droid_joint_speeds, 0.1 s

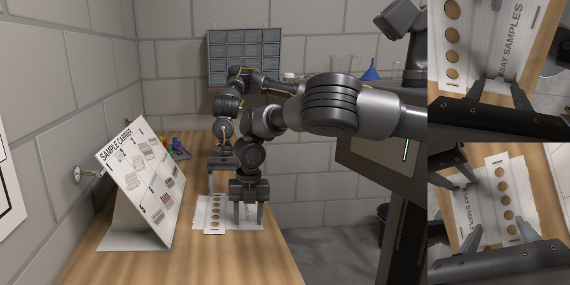R joints 107 43 -116 113 -50 7 -91, 519 -210 37, 12 36 -92, 95 -32 0, 72. L joints 106 -14 -114 81 -65 20 -103, 490 -73 15, 0 0 -100, -95 32 0, 53. Torso joints 604. Camera 767 584 483, -25 -92 -31, -96 27 -3

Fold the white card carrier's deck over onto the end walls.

[0.30, -0.35, -0.24, -0.31, -0.56, 0.29, -0.08, 0.35, -0.03, 0.23, 0.10, 0.21, 0.16, -0.13, -0.05, 0.59, -0.002]
